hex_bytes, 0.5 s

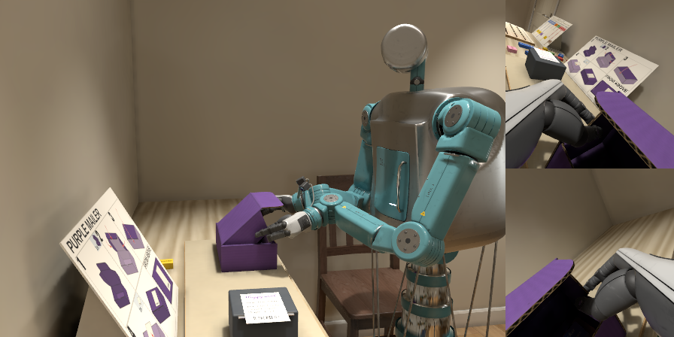R 0 346 1345, -81 36 -46, -49 0 87, 4, tips 16 32 124, 16 57 127, 7 45 64. L 19 345 1128, -92 35 17, 18 0 98, 0, tips 15 -36 125, 17 -50 125, 6 -45 63. Base. Camera 456, 0 15 99, 100 0 0

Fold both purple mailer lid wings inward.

7FDA2D61F88077D80A77C7FB6B17FE7FF92E7F4800800847800800800800800800FEE8008008007F37E480B800800800800800800
